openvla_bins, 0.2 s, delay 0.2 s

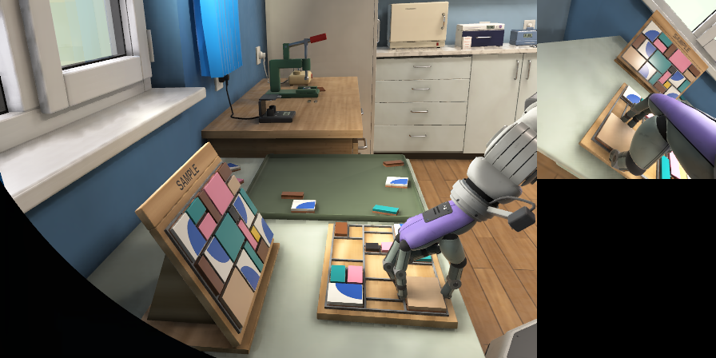R 224 159 701, 5 93 35, -98 -1 18, 47, tips 16 14 122, 24 76 123, 6 76 123, -7 29 64, -17 31 56. Base. Camera 1205, -4 -94 -33

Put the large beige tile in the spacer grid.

128 128 128 128 128 128 137 128 128 128 128 129 128 128 128 128 128 128 128 128 128 129 128 128 128
